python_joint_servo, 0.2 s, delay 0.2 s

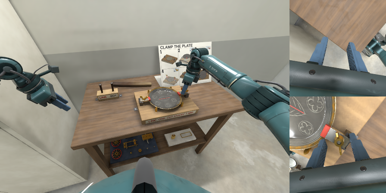R joints 77 26 -64 52 -109 95 -36, 622 -237 92, 4 7 -100, 85 -53 -1, 47. L joints 59 76 -51 108 -87 82 -21, 445 346 147, 22 -26 -94, -77 -64 0, 40. Torso joints 306. Base. Head 0 41. Camera 114 0 482, 76 0 -66, 0 -100 0
right.servo_j([1.344, 0.451, -1.122, 0.913, -1.894, 1.651, -0.621])
right.gripper.move(0.047)
left.servo_j([1.036, 1.331, -0.885, 1.887, -1.511, 1.439, -0.368])
left.gripper.move(0.040)
torso.move(0.306)
base.move(0.000, 0.000, 0.000)
head.move(-0.002, 0.715)

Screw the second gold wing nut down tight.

right.servo_j([1.319, 0.526, -1.144, 1.103, -1.896, 1.736, -0.489])
left.servo_j([1.034, 1.332, -0.885, 1.885, -1.509, 1.437, -0.371])
